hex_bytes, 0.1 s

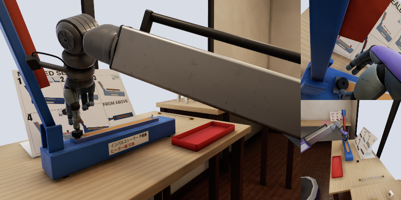R -199 117 488, 0 100 0, -44 0 90, 42, tips 15 19 122, 24 76 123, 6 76 123, -9 31 78, -18 32 70. Base. Camera 236, 0 13 99, 100 4 0

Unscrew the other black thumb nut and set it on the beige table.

7F87FD8058008008008B7800800800800800800800800800800800800800800800800800800
